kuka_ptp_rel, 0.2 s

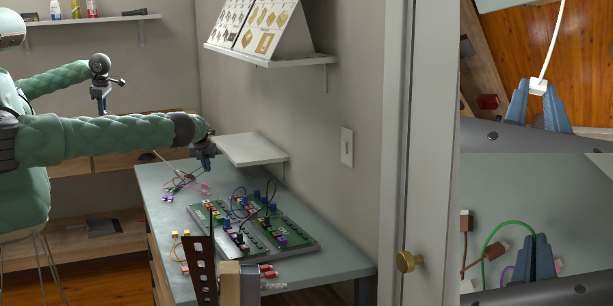R joints 83 -20 -103 53 -97 59 24, 790 496 70, 21 27 -94, 79 -61 0, 3. L joints 111 108 -94 131 -97 113 -8, 399 670 329, -4 23 -97, -46 -87 -19, 19. Torso joints 777. Base. Camera 262 -1561 745, 28 92 -28, 95 -31 -5

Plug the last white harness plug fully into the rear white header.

R: PTP_REL {A1 -0.85, A2 -0.29, A3 -0.48, A4 -0.68, A5 -0.36, A6 -0.60, A7 -0.17}
R: GRIP(0.0)
L: GRIP(0.0)
